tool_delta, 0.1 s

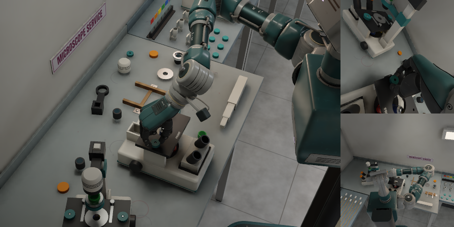R 9 1034 849, -1 100 1, -93 -1 -36, 10, tips 15 28 125, 17 62 126, 7 45 69, -10 42 62, -22 41 56. Base. Camera 1186, 4 73 68, 100 -5 0

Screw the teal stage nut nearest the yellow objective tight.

R500500500500500500503t503497499i498503499m500500499r500500500l500500500 B500500500
